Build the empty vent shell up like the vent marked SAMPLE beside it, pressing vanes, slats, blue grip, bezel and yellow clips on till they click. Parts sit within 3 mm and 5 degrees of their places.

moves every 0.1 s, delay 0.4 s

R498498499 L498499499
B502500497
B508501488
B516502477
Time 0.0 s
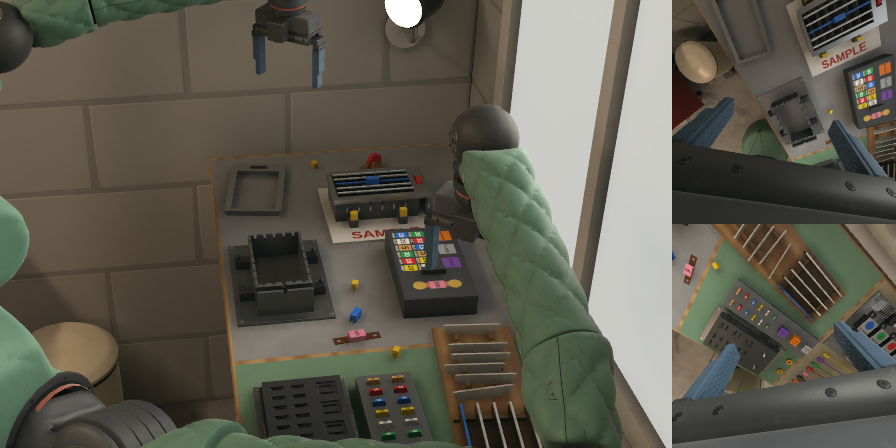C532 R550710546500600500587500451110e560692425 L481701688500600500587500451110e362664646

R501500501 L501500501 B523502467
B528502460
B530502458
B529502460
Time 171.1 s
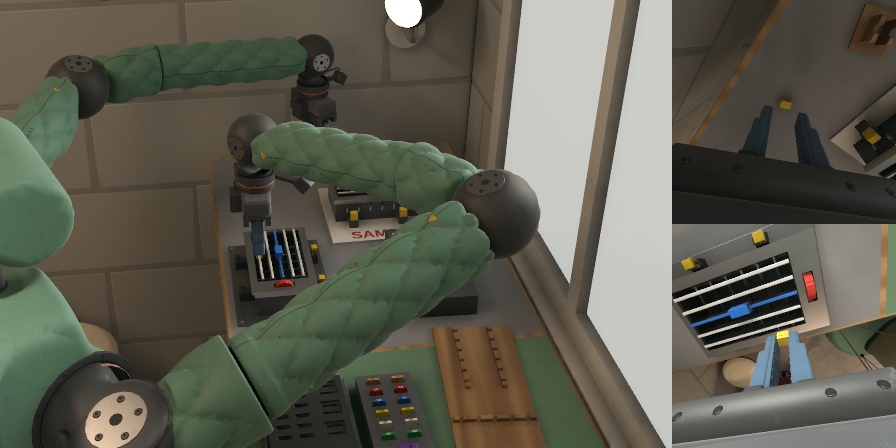C532 R467756629501600500510500401013e553679539 L491771751500600500557500418028e382704685

R500511499e501513506
hold
hold
hold
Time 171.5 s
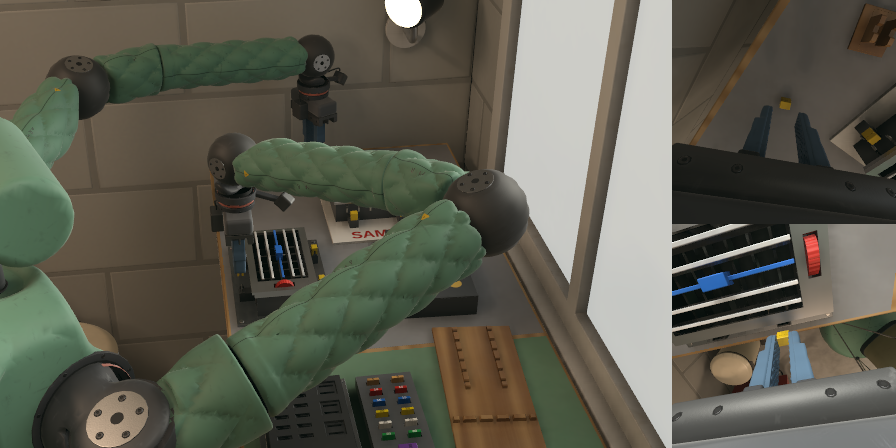C532 R461766628500600500516500401013e551683544 L491771751500600500557500418028e382704685

R502503498
R503507498
R502509498
R500508499
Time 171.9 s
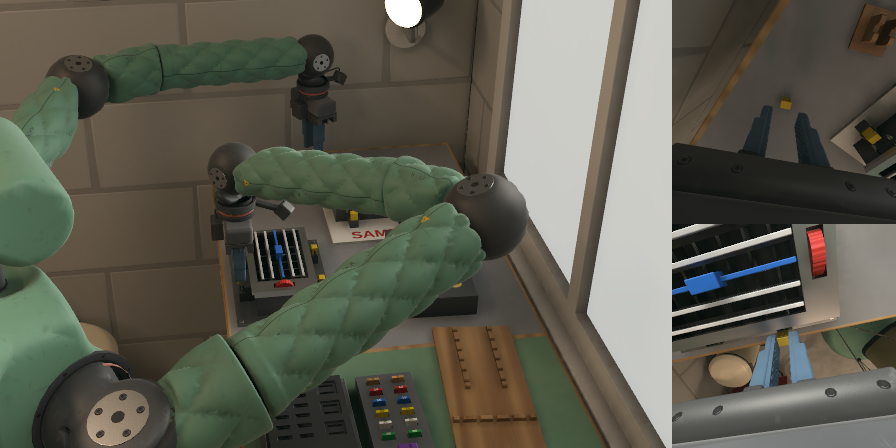C532 R460769628500600500516500401013e551685545 L490771751500600500557500418028e382703685

R500508499
R500508499
R500509499
R500512499
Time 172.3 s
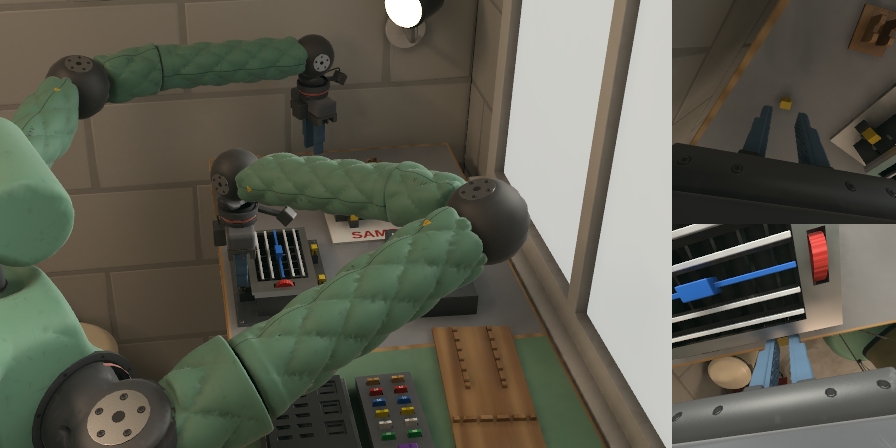C532 R461772628500600500516500401013e552687545 L491771751500600500557500418028e382704685

R500513499
R501511499
R501506499
R501501498
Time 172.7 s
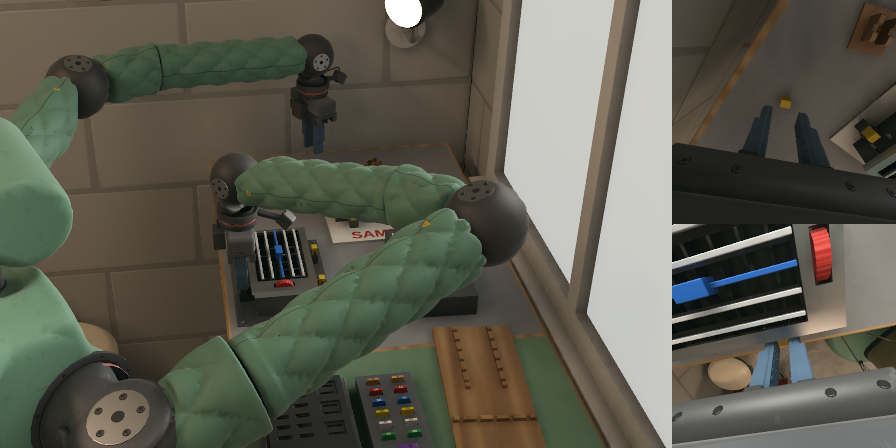C532 R461773628500600501516501401013e552688546 L490771751500600500557500418028e382703685

R500498498
R500496498
hold
hold
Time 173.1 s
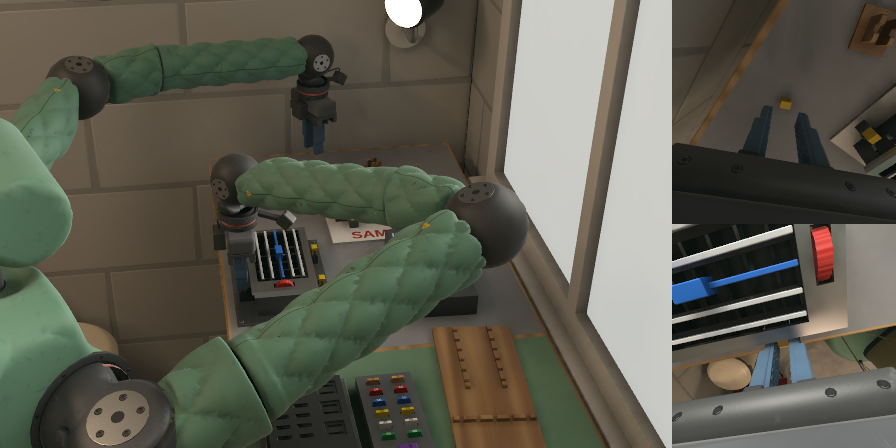C532 R461774628500600500516500401013e552689546 L491771751500600500557500418028e382704685

hold
hold
L500507497
L501516497501500500500
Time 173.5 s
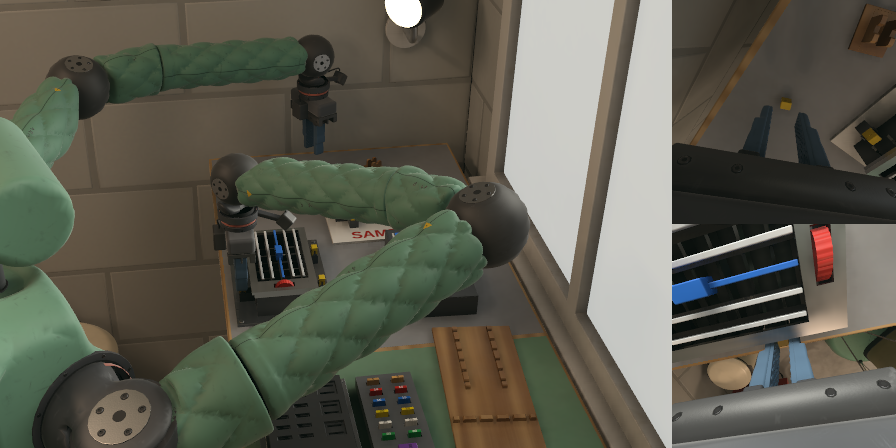C532 R461774628500600500516500401013e552689546 L491771752500600500557500418028e382704685

L501519497
L501515498
L500508498
L500501498500500500472
hold
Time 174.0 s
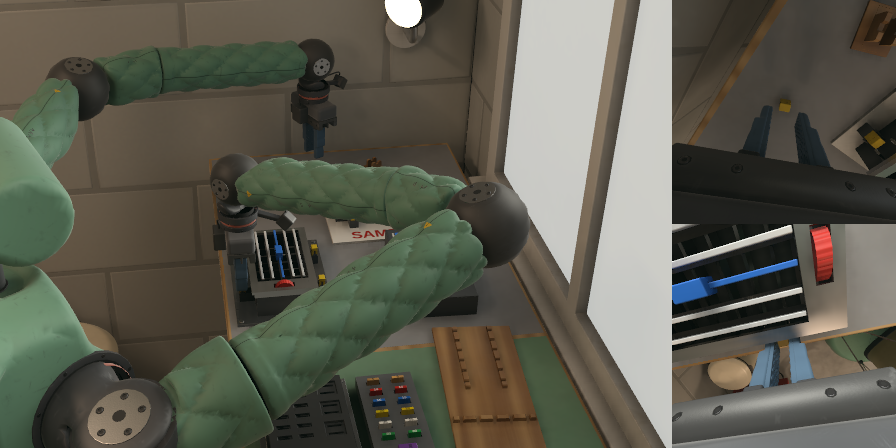C532 R461774628500600501516501401013e552688546 L491775751500600500557500418028e382705685

hold
hold
R501496499500499500510
R500496499500499500507
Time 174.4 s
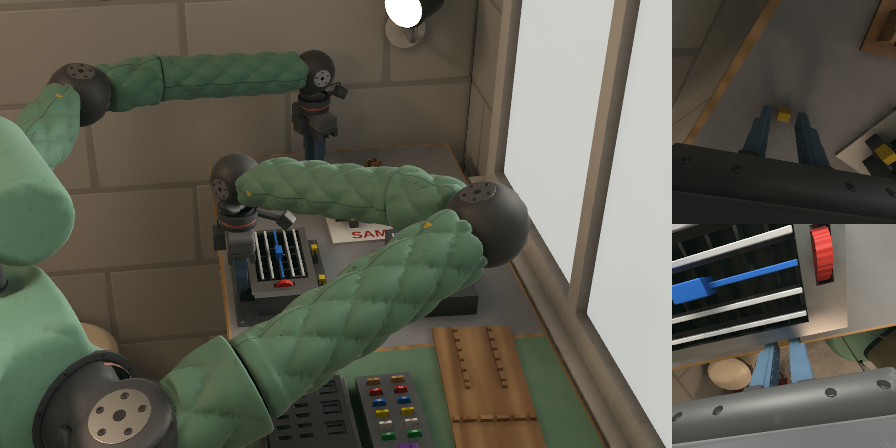C532 R461774628500600501516501401013e552688546 L491779751500600500557500418028e382708686

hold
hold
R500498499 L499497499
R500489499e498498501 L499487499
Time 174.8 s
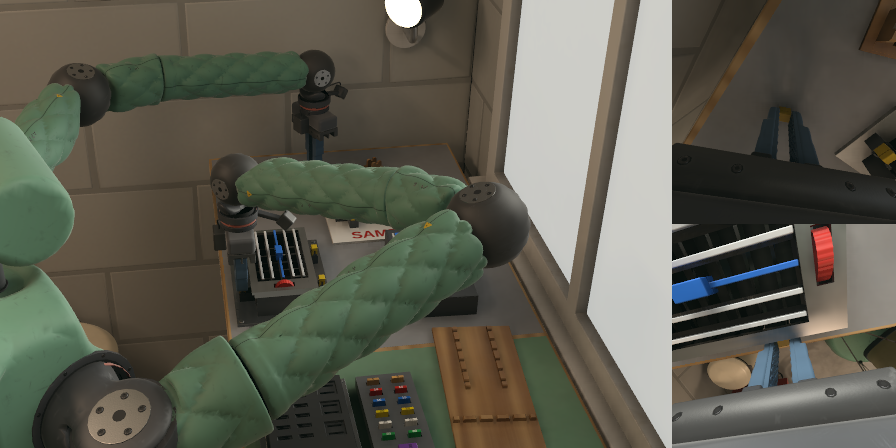C532 R461774628500600501516501401014e552688546 L491779751500600500557500418013e382708686

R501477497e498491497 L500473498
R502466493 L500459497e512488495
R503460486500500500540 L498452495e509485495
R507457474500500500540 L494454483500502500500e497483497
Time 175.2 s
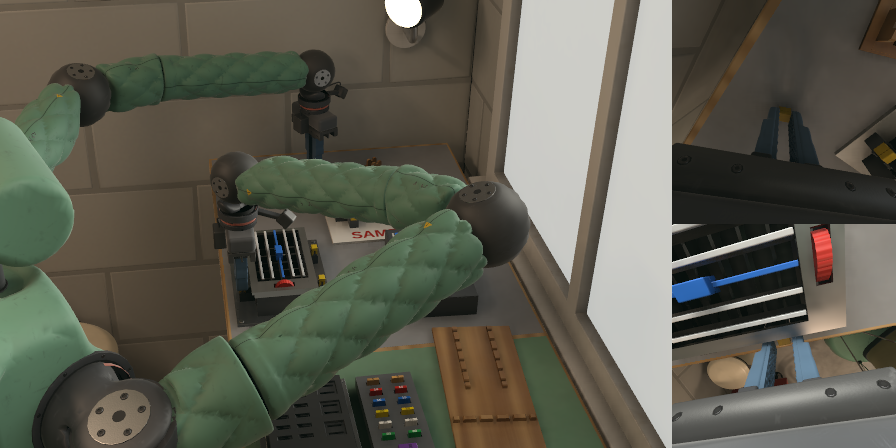C532 R461773628500600500516500401020e552688546 L491779751500600500557500418013e382708686

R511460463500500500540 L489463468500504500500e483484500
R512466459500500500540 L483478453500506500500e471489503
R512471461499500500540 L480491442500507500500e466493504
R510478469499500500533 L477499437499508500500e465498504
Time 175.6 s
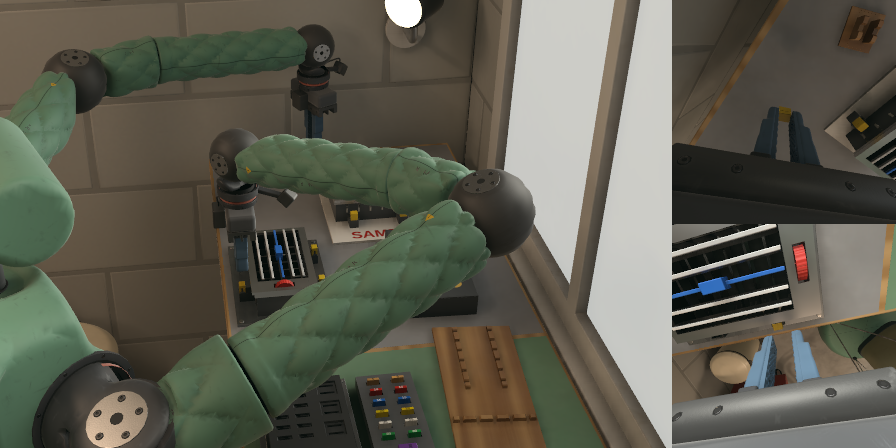C532 R462758624500600500516501401026e552681541 L490763750500600500557500418014e381700685

R507485479 L477500436499508501500e470500503
R503493490 L478500438499508501500e473499501
R501497496 L479500438499509500500e475498500
L478500436499509500500e478500500
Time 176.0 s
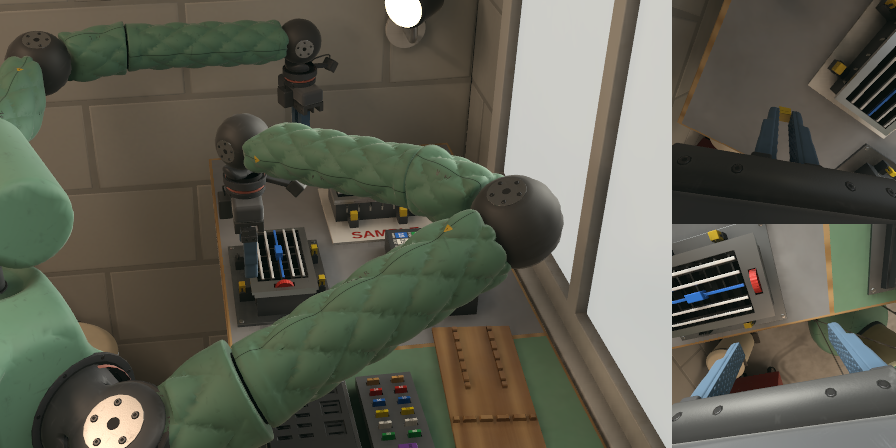C532 R467745608500600501516501401107e558674525 L483755729501600501549501413013e365692686

L478499436499508500500e481501500
L478499435499508501500e483501500
L478499436499508501500e486499499
L478499436499509500500e488500499
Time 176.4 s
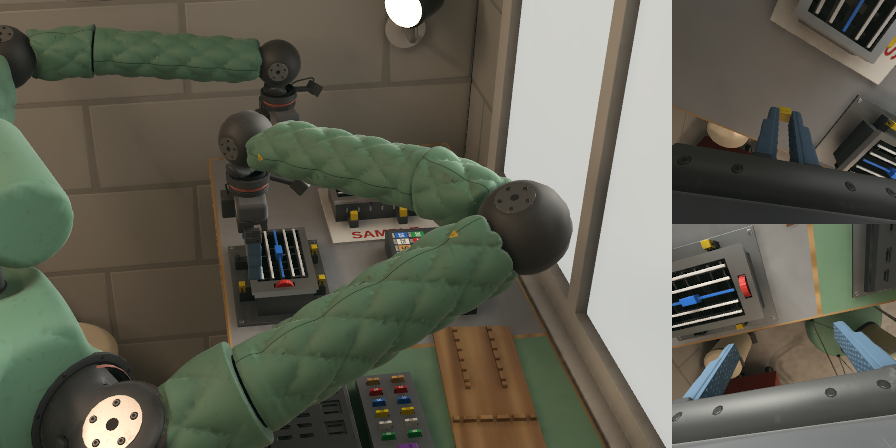C532 R469743605500600500516500401110e559672519 L474755704501600501538501408013e350690686

L479500438499508500500e491500499
L480501442499507501500e495501500
L483505450500507501500e499503501
L489515466500505500500e503507502
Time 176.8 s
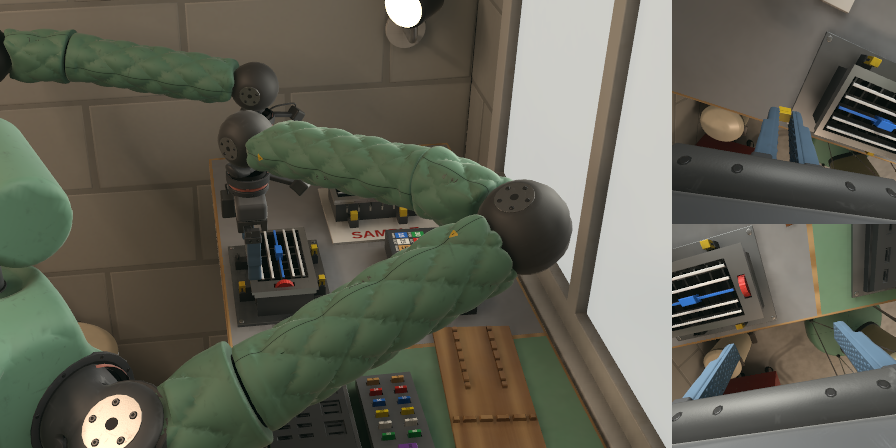C532 R468743604500600500516500401110e559672519 L465755677500600501527501404013e340688685

L495526483e506512504
L498528494e507513504
L500523498
L500512498
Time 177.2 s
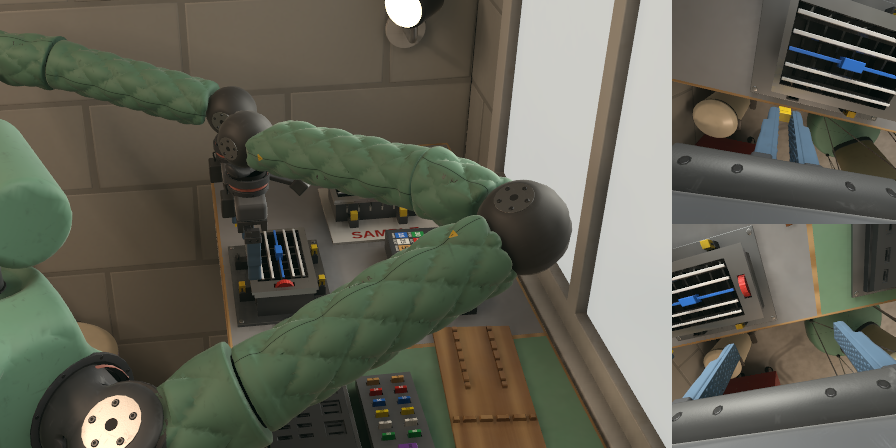C532 R468742604500600500516500401110e559672519 L457757655500600501517501401013e335688684

L500503498
hold
hold
hold
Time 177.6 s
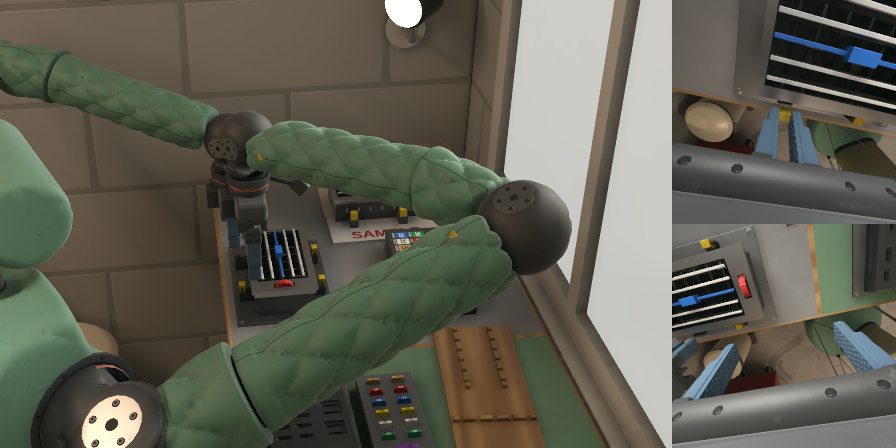C532 R468743605500600500516500401110e559673519 L456768653500600500516500401013e336691685

hold
L500499500
hold
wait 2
L503502499
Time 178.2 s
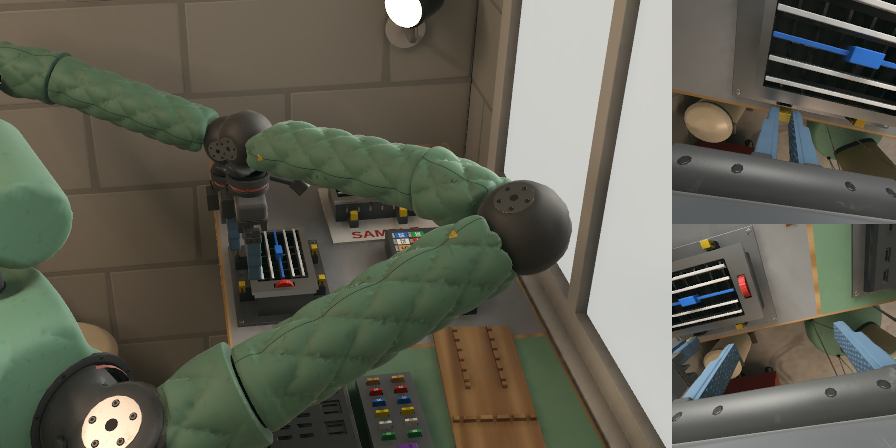C532 R468743605500600500516500401110e559673519 L456769652500600500516500401013e336692686

L505506499
L504509499
L502508499
L500508499
L500508499500500500500
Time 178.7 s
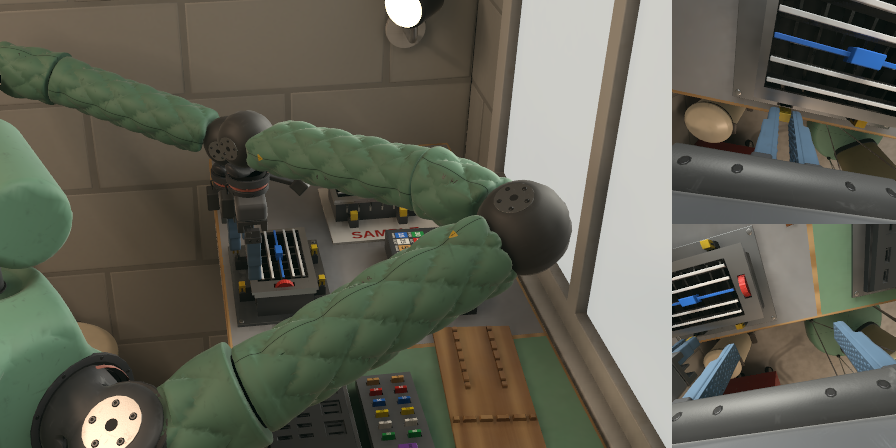C532 R468743605500600500516500401110e559672519 L457769653500600500516500401013e337692686

L500510499
L500513499
hold
hold
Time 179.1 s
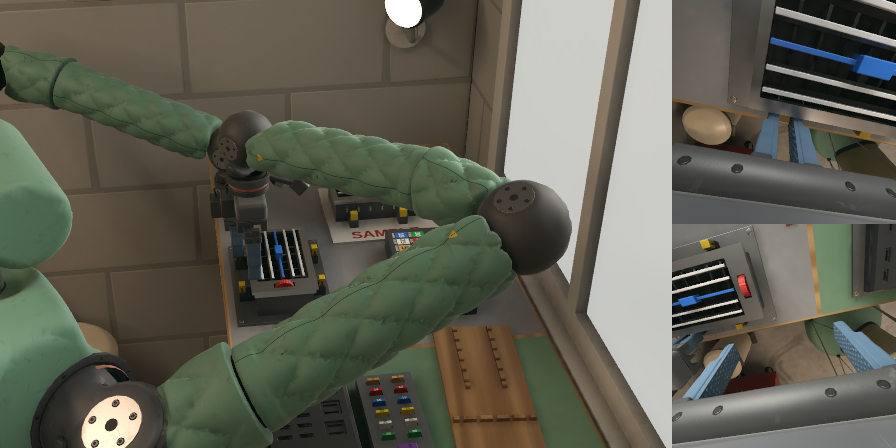C532 R468743605500600500516500401110e559672519 L457773653500600500516500401013e338694686

L501507500
L500502499
L500499499
L500497499
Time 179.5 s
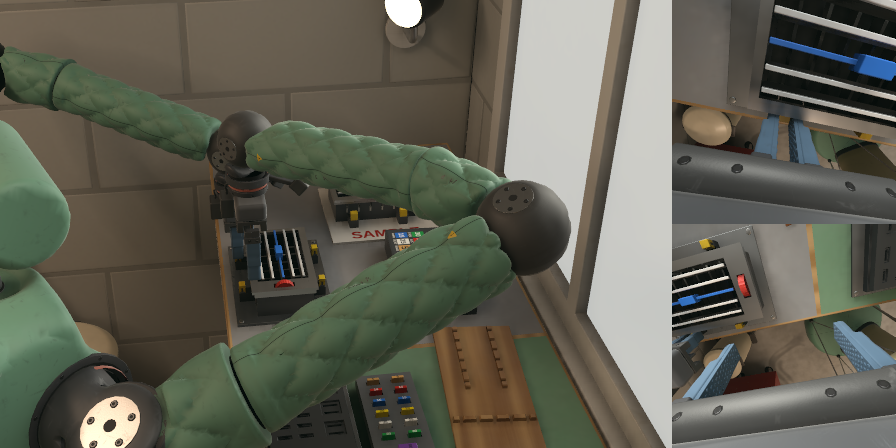C532 R468742604500600500516500401110e559673519 L457774653500600501516500401013e338695686

hold
hold
hold
hold
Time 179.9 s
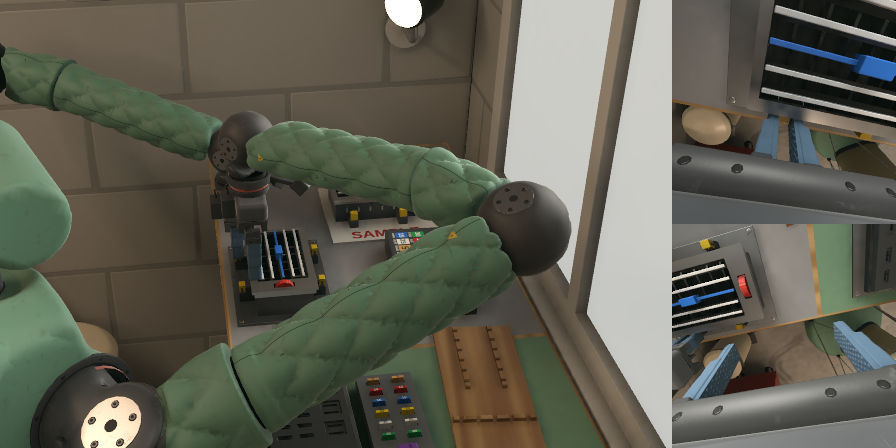C532 R469743605500600500516500401110e559673519 L457774653500600500516500401013e338695686

L500498499
hold
hold
hold
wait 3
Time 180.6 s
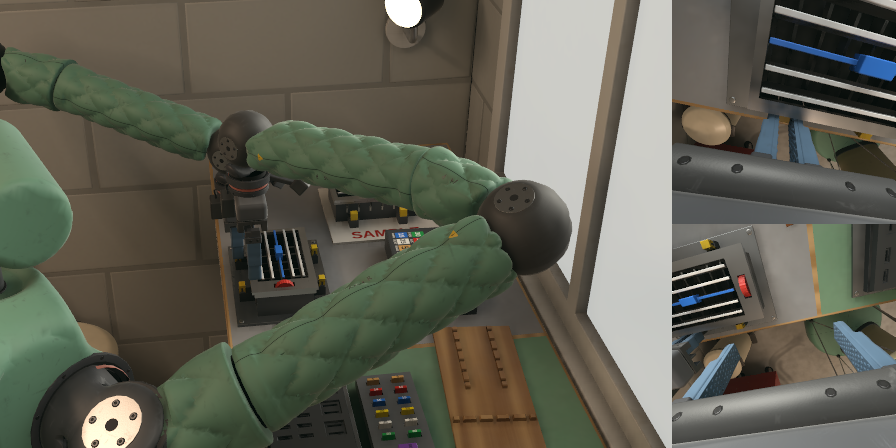C532 R469742605500600500516500401110e559672519 L457774653500600500516500401013e338695686

hold
L500499499500500500510
L500499499500500500507
hold
L500491499
L500480499
L500469499
L500461500e500485496
L496457506
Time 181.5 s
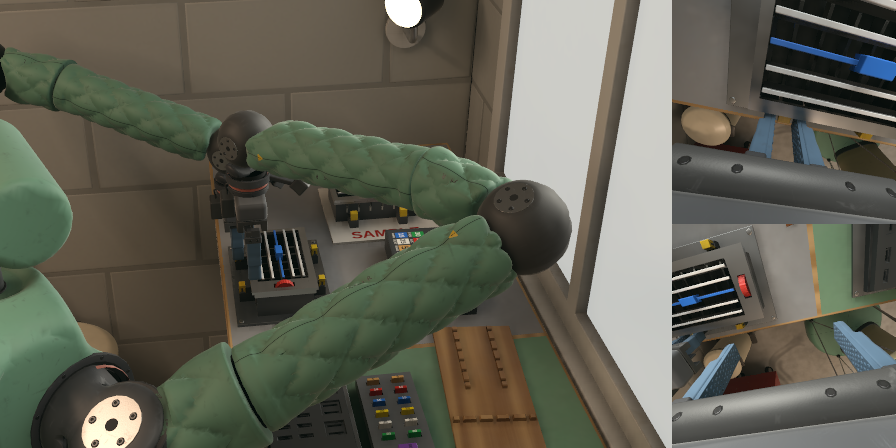C532 R468743605500600500516500401110e559672519 L457774653500600500516500401020e338695686

L491458514500500500540
L484463525500500500540
L479468534500500500540e475497495
L476472539500500501540
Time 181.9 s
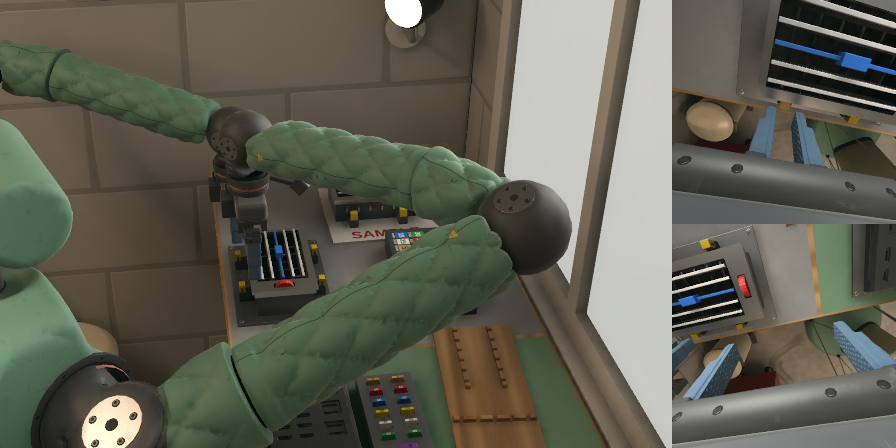C532 R468743605500600500516500401110e559672519 L457762653500600500516500401020e336691685

L475472541501500501540
L475474540501500500528
L477474538e480504496
L481478532e487499496
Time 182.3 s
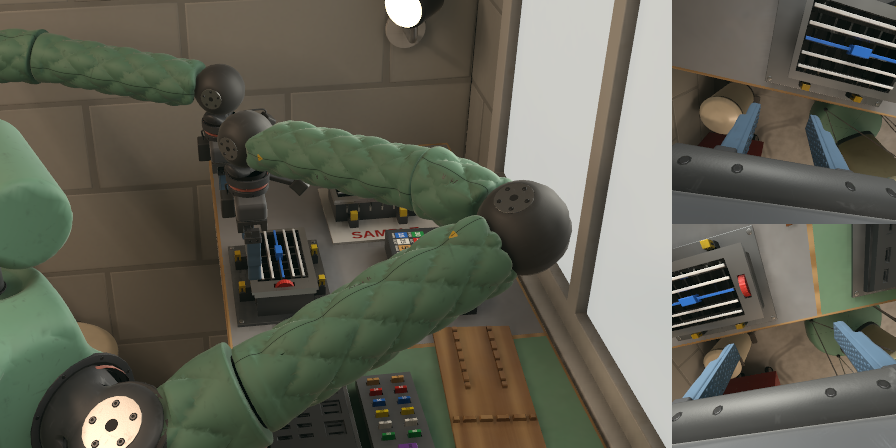C532 R468743605500600500516500401110e559672519 L451747663501600500516500401061e326687683

L486484523e494500498
L492491512
hold
hold
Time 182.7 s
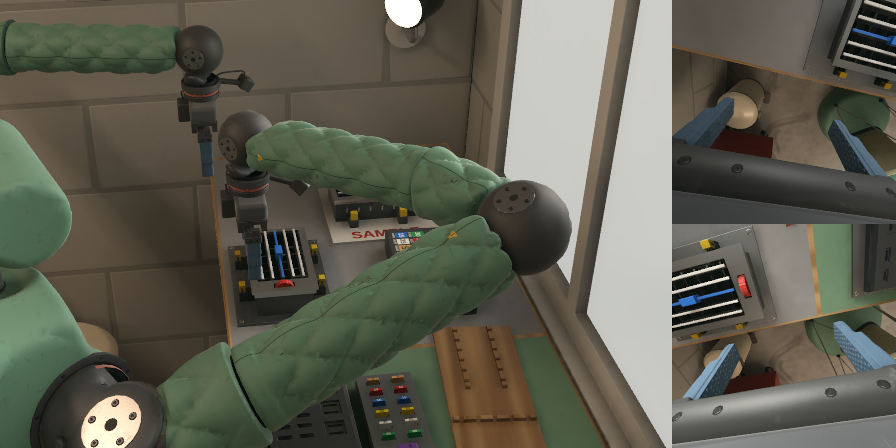C532 R468743605500600500516500401110e559673519 L441736681501600500516500401110e314689680

L500498498
hold
hold
hold
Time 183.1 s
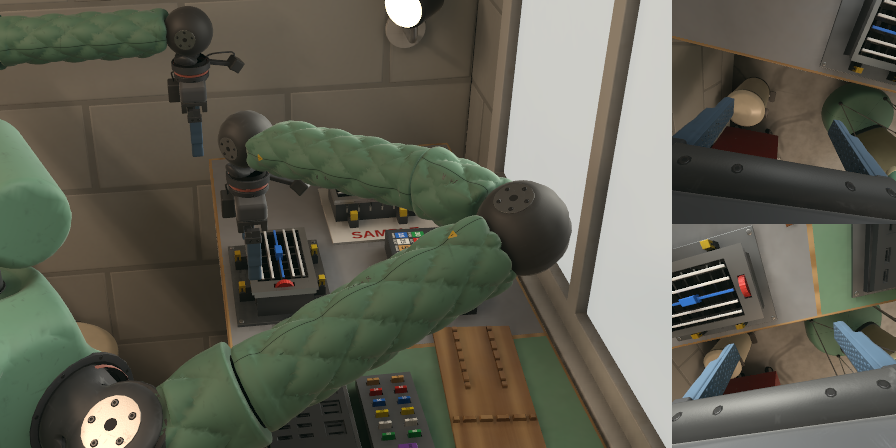C532 R469743605500600500516500401110e559673519 L437732688501600500516500401110e311689679

L501498498
hold
hold
hold
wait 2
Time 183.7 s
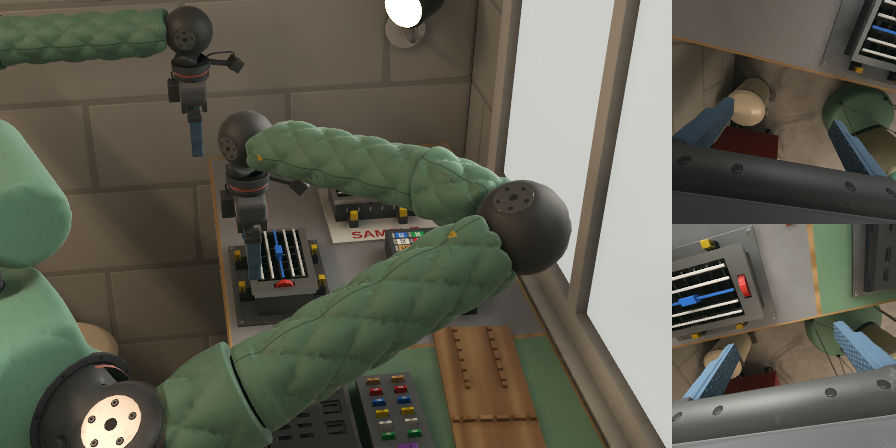C532 R468743605500600500516500401110e559673519 L437732687500600500516500401110e311688679

hold
hold
hold
hold
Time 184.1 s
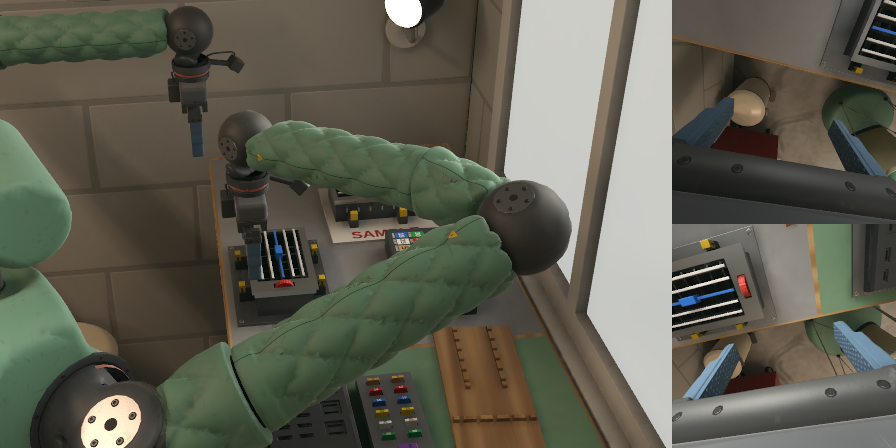C532 R468743605500600500516500401110e559673519 L437732687500600500516500401110e311688679

hold
hold
hold
hold
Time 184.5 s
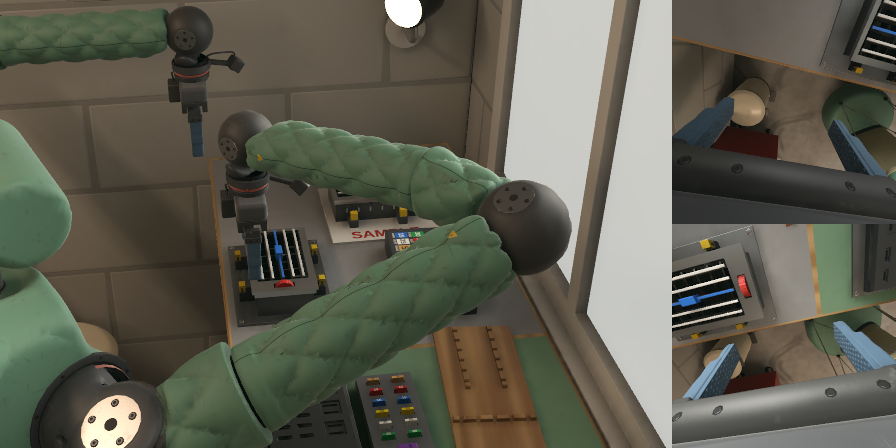C532 R468743605500600500516500401110e559673519 L437732687500600500516500401110e311688679

done
